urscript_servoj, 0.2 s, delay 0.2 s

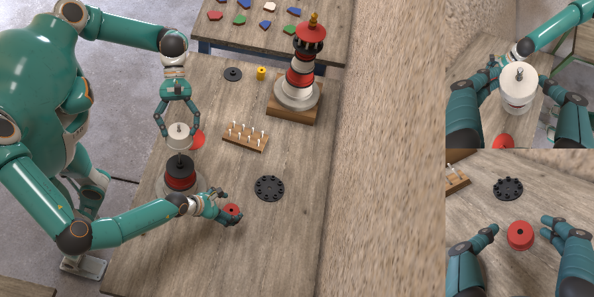R joints 73 50 -77 84 52 -23 121, 639 -89 70, 60 49 -64, 64 -77 0, 69, tips 0 -44 145, 12 43 147, -12 42 147. L joints 69 35 -25 115 -107 83 -85, 462 -33 331, 25 -71 -66, -94 -34 0, 60, tips 0 38 145, 12 -37 147, -12 -41 147. Torso joints 468. Base. Camera 730 -881 1504, -9 57 -82, 97 22 4
servoj([1.2694, 0.8655, -1.3517, 1.4710, 0.9028, -0.3987, 2.1127]) # right
rq_move(115) # right
set_thumb([0.000, -0.044, 0.145]) # right
set_index([0.012, 0.043, 0.147]) # right
set_middle([-0.012, 0.042, 0.147]) # right
servoj([1.2017, 0.6059, -0.4347, 1.9997, -1.8617, 1.4494, -1.4874]) # left
rq_move(134) # left
set_thumb([0.000, 0.038, 0.145]) # left
set_index([0.012, -0.037, 0.147]) # left
set_middle([-0.012, -0.041, 0.147]) # left
set_torso([0.468])
set_base([0.000, 0.000, 0.0000])

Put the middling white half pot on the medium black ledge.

rq_move(114) # right
set_middle([-0.012, 0.043, 0.147]) # right
servoj([1.0203, 0.6043, -0.5254, 2.0170, -1.9789, 1.3117, -1.5829]) # left
rq_move(164) # left
set_thumb([0.000, 0.024, 0.143]) # left
set_index([0.012, -0.028, 0.146]) # left
set_middle([-0.012, -0.027, 0.145]) # left
set_base([0.000, 0.000, 0.0002])
